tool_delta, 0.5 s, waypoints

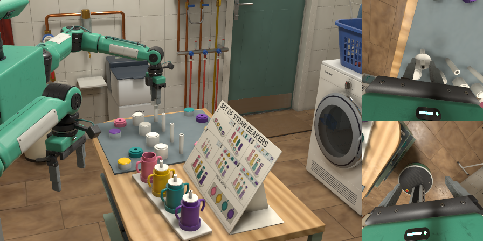R -277 604 990, 0 100 0, -30 0 -95, 110. L -104 757 1901, 1 100 0, 52 -1 -85, 34. Base. Camera 873, 1 41 91, 100 -2 0

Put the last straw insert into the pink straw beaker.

R500501500 L500500500500500500466 B500500500
